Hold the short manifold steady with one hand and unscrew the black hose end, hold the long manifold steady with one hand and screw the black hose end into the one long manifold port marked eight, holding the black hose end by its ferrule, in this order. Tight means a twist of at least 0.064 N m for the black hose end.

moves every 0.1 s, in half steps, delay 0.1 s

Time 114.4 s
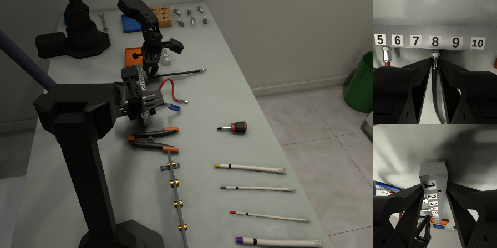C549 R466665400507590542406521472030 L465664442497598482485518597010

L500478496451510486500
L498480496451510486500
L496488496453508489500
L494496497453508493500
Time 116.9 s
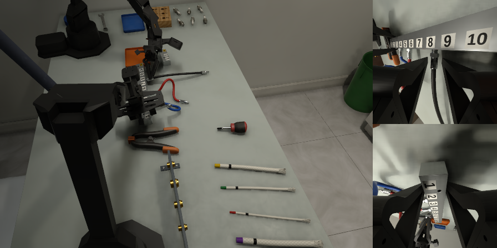C549 R466665400507590542406520473030 L463666441497579439497561579023

L513480493572488500500
L513480495584486502500
L514478498591486500500
L514482500594484503500
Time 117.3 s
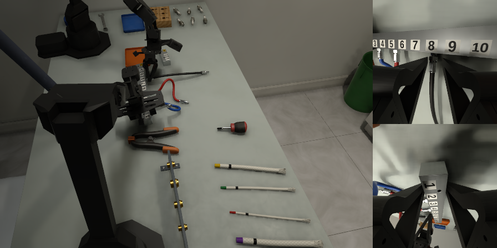C549 R466665400507590542406520473030 L464665442496598480485519597023

L516484502592484502500
L514484500580486503500
L510484497564488501500
L506486497540492501500
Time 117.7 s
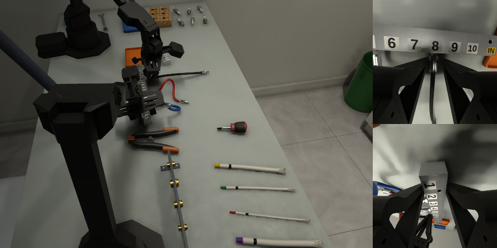C549 R466665400507590542406520473030 L465664442493597521476478595023

hold
L505490494508500499500
hold
hold
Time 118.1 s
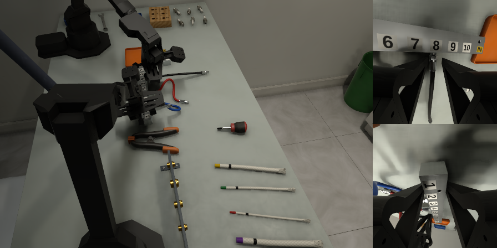C549 R466665400507590542406520473030 L465663443491594534474465590023

L513492493499498494500
L519492494497496492477
L519492494
hold
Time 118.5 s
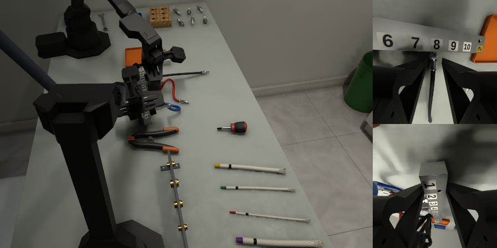C549 R466665400507590542406520473030 L466664442492594534473465590016

hold
hold
R501484506
L512490497494498495500
L510482497479502492500
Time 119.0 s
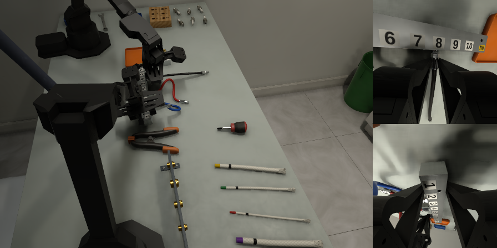C549 R466665400507590542406520473030 L466664442492594534473465590010

L506476497459508487500
L503476494434516482500
L501478492414522480500
L499480492404524479500
